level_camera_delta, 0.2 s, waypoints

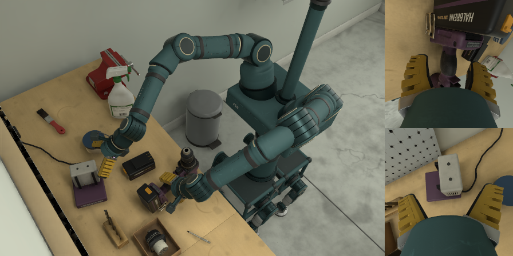R -293 1101 673, -67 71 -22, -31 -1 95, 87. L -33 1152 603, -45 79 41, -60 -61 52, 65. Camera 1234, 3 80 60, 100 -3 0

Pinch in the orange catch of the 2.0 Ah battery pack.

R486515496 L490516510500500500499
